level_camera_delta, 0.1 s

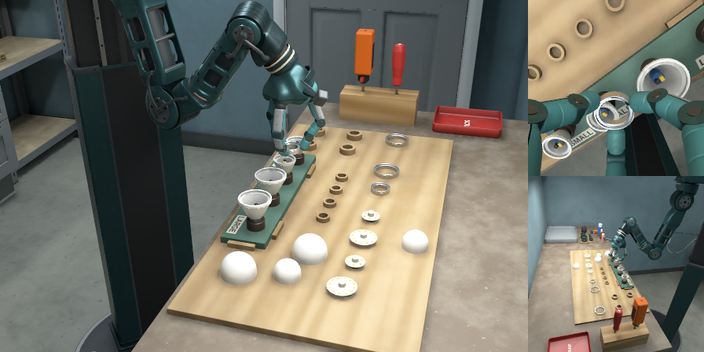R 35 512 1089, 0 100 -1, -100 -1 -8, 32, tips 0 -25 152, 20 11 151, -22 13 151. Base. Camera 642, -1 47 88, 100 3 0

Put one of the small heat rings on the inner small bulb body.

R494515534501486500485t500509497i492493496m510491495 B500500500
